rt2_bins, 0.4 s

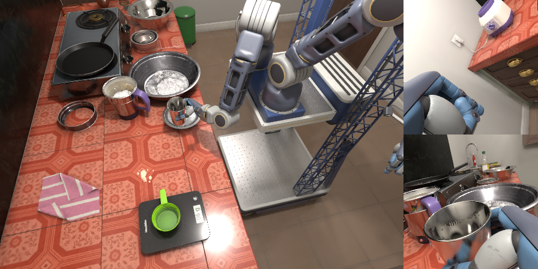R 615 101 121, 87 -14 -48, -11 -99 9, 55, tips 14 6 105, 18 74 105, 3 74 105, -11 73 102. L 70 547 211, 18 17 -97, -69 -68 -25, 0, tips 18 -37 67, 14 -40 105, 6 -36 62, -8 -33 56. Camera 666 758 820, -14 -59 -79, -97 22 0

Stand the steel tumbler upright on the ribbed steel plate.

0 108 89 115 141 128 82 128 128 128 128 128 128 128 128 128 128 128 128 128 128 128 128 128 128 128 255 128 128 128 128 128 128 128 128 128 128 128 128
